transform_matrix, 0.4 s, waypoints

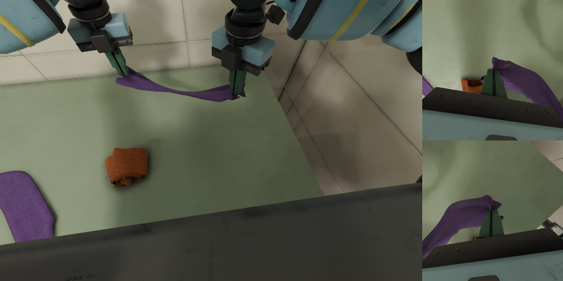R 504 -116 994, 0 -1 -100, -72 -69 1, 2. L 621 167 990, 3 -1 -100, 11 -99 1, 3. Base. Head -8 58. Camera 188 -11 1282, 52 -7 -85, -14 -99 0
right matrix: 0.693 -0.721 0.004 0.504 -0.721 -0.693 -0.012 -0.116 0.012 0.006 -1.000 0.994; gripper: 0.002
left matrix: 0.993 0.113 0.034 0.621 0.113 -0.994 -0.005 0.167 0.033 0.009 -0.999 0.990; gripper: 0.003
base: 0.000 0.000 0.000
head: -0.141 1.014

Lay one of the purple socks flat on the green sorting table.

right matrix: 0.693 -0.721 0.004 0.504 -0.721 -0.693 -0.014 -0.115 0.013 0.007 -1.000 0.994
left matrix: 0.993 0.113 0.035 0.620 0.113 -0.994 -0.006 0.168 0.034 0.010 -0.999 0.990; gripper: 0.001
base: -0.003 0.016 0.000
head: -0.139 1.012
